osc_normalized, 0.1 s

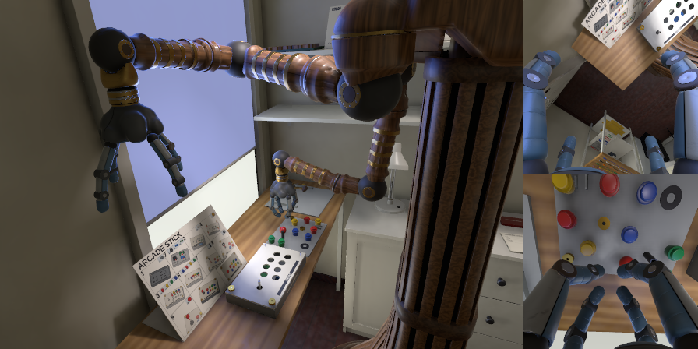R 536 -271 951, 0 0 -100, 63 78 0, 35, tips 0 -28 179, 27 0 179, 1 27 178, -28 0 179. L 526 486 1450, 0 0 -100, 0 -100 0, 195, tips 0 110 179, 110 0 179, 0 -110 179, -110 0 179. Base. Camera -27 914 1722, 45 -80 -39, -88 -47 -7

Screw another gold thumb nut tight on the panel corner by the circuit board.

[0.001, -0.127, 0.000, 0.002, 0.001, 0.124, 0.64, 0.000, 0.000, 0.000, 0.000, 0.000, 0.000, 0.000, 0.000, 0.000, 0.000, 0.000, 0.000, -0.001, 0.002, 0.000, 0.000, 0.000, 0.000, -1.00, 0.000, 0.000, 0.000, 0.000, 0.000, 0.000, 0.000, 0.000, 0.000, 0.000, 0.000, 0.000, 0.000, 0.000, 0.000]
